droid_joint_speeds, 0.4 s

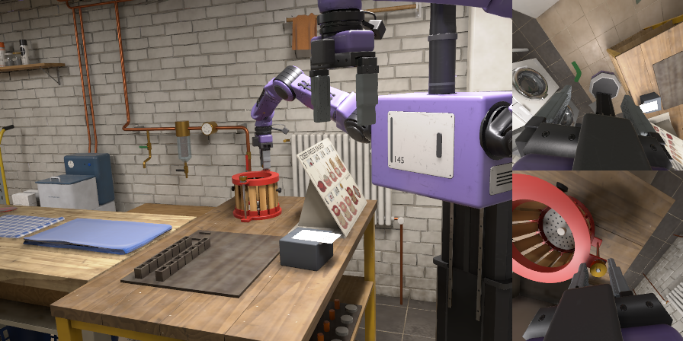R joints 143 52 -89 65 62 -80 -66, 91 -804 169, 0 0 -100, -31 -95 0, 38. L joints 149 22 39 70 4 -117 65, 536 210 436, 0 0 -100, 0 -100 0, 94. Torso joints 828. Base. Camera 1006 772 494, -48 -86 -19, -87 49 -6

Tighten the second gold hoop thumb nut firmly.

[0.22, 0.01, 0.02, -0.01, -0.29, 0.08, -1.85, 0.60, 0.00, 0.00, 0.00, 0.00, 0.00, 0.00, 0.00, 0.00, -0.001, 0.000, 0.000, 0.000]
